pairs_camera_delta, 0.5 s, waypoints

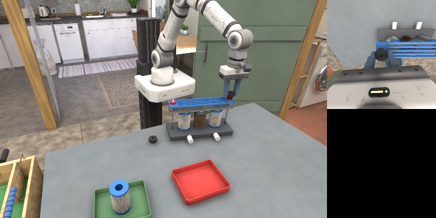R 287 -67 886, -1 86 51, -97 12 -21, 34. Camera 583, 0 -86 -51

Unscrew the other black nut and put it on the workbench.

position x=+1 y=+0 z=-1 rotation rx=+0.9 ry=-56.4 rz=-33.0 grip=-34
